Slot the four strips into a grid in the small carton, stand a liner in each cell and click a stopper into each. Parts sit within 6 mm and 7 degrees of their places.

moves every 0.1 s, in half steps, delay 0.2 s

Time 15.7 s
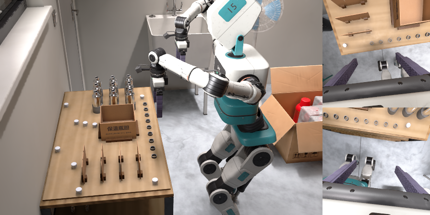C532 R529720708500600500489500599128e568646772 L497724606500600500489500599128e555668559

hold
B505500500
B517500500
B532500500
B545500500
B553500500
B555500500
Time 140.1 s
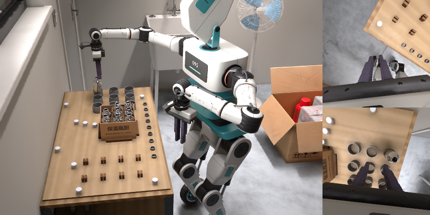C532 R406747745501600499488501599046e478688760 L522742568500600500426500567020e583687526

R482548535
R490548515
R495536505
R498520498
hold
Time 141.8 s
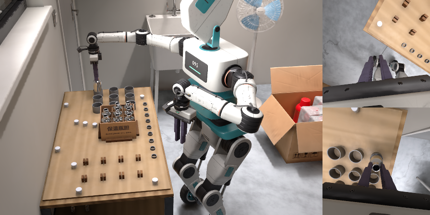C532 R400755756500600500488500599027e475690757 L522742569500600500426500567020e583687526

R501426496
R507430477
R513440456
R521454431
R527464412
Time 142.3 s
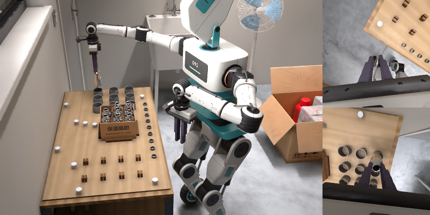C532 R402739751500600500488500599027e475685757 L522742568500600500426500567020e583687526

R530470403e502492500
R530472401e493488491
R530472401e488490483
R530472401
R532474401
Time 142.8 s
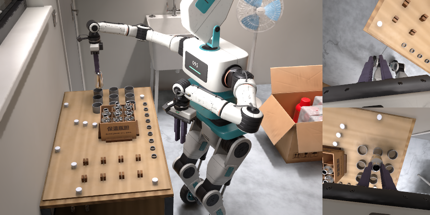C532 R410729723500600501488500599027e475683756 L522742568500600500426500567020e583687526

R530476401
R530484401
R529492399
R531500399e478490456
R531504399
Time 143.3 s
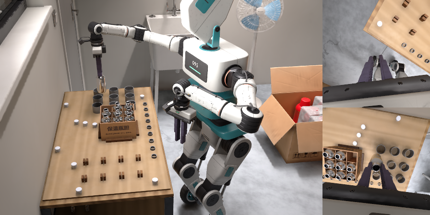C532 R418725696500600500488500599027e469682747 L522742568500600500426500567020e583687526

R528506404
R527510412
R520508433
R513504456
R507502479
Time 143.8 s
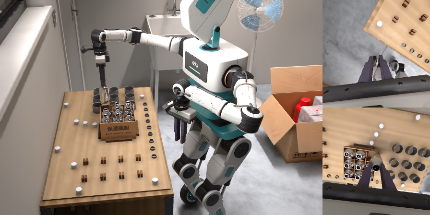C532 R425727674500600500488500599027e464681734 L522742568500600500426500567020e583687526

hold
R500500500
hold
R500502500
R500516500
R500532500
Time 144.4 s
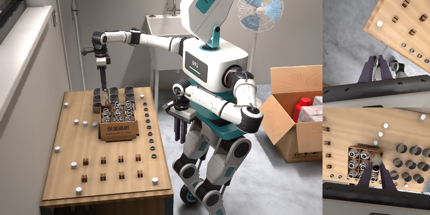C532 R426727671500600500488500599027e463681732 L522742568500600500426500567020e583687526

R500542500
R498546500
R498550500
R500554500e503516510
R500558502
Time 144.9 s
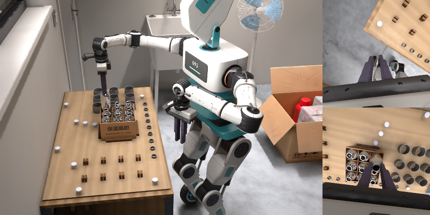C532 R425739671500600500488500599027e464686734 L522742568500600500426500567020e583687526

R500560502
R500554500
R502544500
R500532500
R500522500
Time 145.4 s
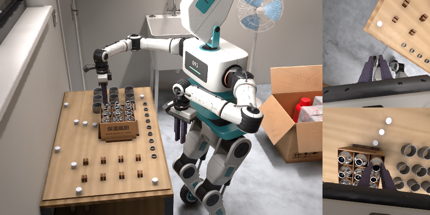C532 R425753671501600500488500599027e464692735 L522742568500600500426500567020e583687526

hold
R500502500
hold
hold
R500500500500500500521
hold
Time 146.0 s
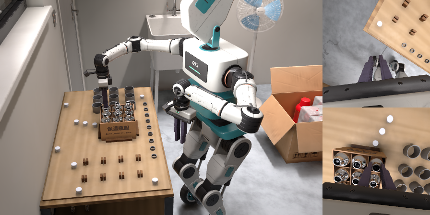C532 R425757671500600500488500599027e464693735 L522742568500600500426500567020e583687526

hold
hold
R500496500
R500480500
R502464500
R507456507
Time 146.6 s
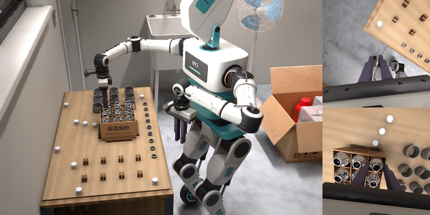C532 R425755671500600500488500599048e464692735 L522742568500600500426500567020e583687526

R513458521
R523478541
R536506560e526496563
R544524575
R549528580
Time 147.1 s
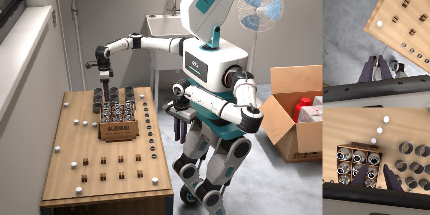C532 R429747678500600500488500599048e468689744 L522742568500600500426500567020e583687526

R551530582
R551532582
R551532582
R551530582
R549530580
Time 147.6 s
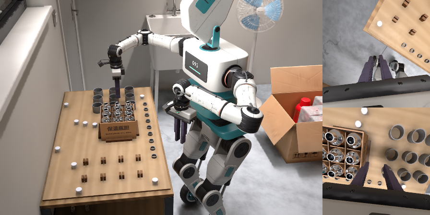C532 R443756700500600500488500599048e484691766 L522742568500600500426500567020e583687526

R549532580
R551532582
R551530582
R549530582
R549530580e585480532
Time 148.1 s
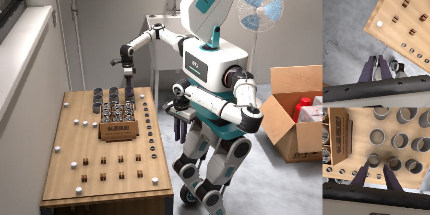C532 R458765725500600500488500599048e506686782 L522742568500600500426500567020e583687526

R548528577e579482522
R541526569e573482517
R533520554
R521512536
R510506517
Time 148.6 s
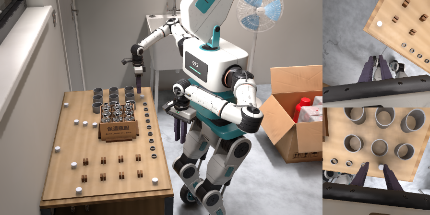C532 R469772743500600500488500599048e526681787 L522742568500600500426500567020e583687526

hold
hold
hold
R500516502
R502532504
R502542502
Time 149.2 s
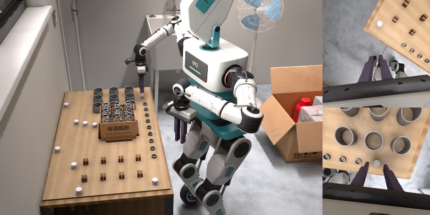C532 R471773746500600500488500599048e528680788 L522742568500600500426500567020e583687526

R504546501
R502540502
R500530500
R500516500
hold
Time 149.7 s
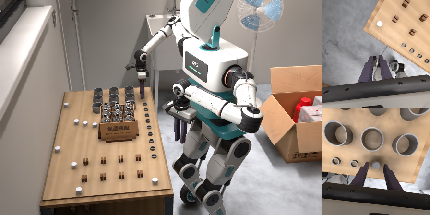C532 R472785746500600500488500599048e523681787 L522742568500600500426500567020e583687526

hold
R500500500500500500460
R500500500500500500460
R500500500500500500460
R500500500500500500460
R500500500500500500474
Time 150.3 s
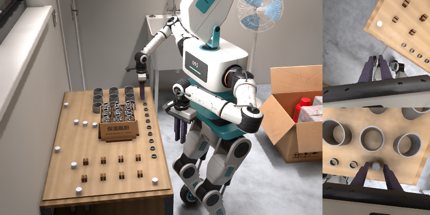C532 R472786747500600500488500599026e523681787 L522742568500600500426500567020e583687526

hold
R500496500
R500480500
R499462496
R498446484e519504504
R494436467
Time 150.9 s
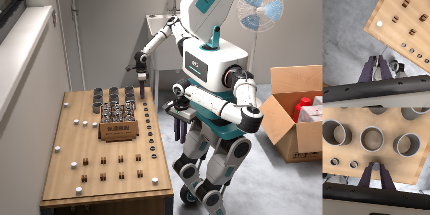C532 R472781746500600500488500599025e525680787 L522742568500600500426500567020e583687526

R490442441
R488454421
R485460411
R486462409
R486462407
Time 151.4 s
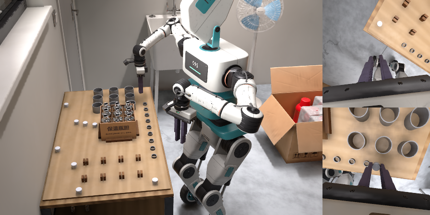C532 R469767730500600500488500599025e516684785 L522742568500600500426500567020e583687526

R486462407
R486462409
R484462409
R484462409
R484462409e419500432
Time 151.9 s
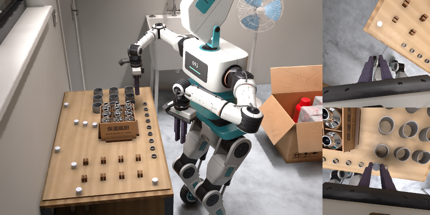C532 R465756704500600500488500599025e493689774 L522742568500600500426500567020e583687526

R486460409
R484460409
R486466409
R486472407
R486484409
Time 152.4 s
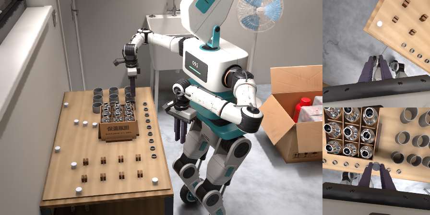C532 R461746679501600500488500599025e472689753 L522742568500600500426500567020e583687526

R487498417
R490508439
R493510461
R495506480
hold
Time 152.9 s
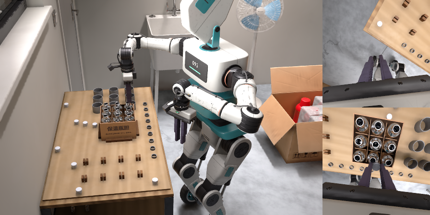C532 R458745661501600500488500599025e464689734 L522742568500600500426500567020e583687526

hold
hold
hold
R500512500
R502524502
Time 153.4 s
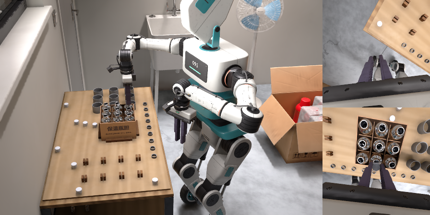C532 R458745659500600500488500599025e464689734 L522742568500600500426500567020e583687526

R502530502
R500530500
R500530500
R500530502502500500500e500504500
R502528502502500498500
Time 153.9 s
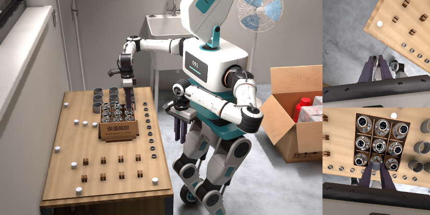C532 R458753660500600500488500599025e464693734 L522742568500600500426500567020e583687526

R504534501
R502534504
hold
R502532504501500496500
hold
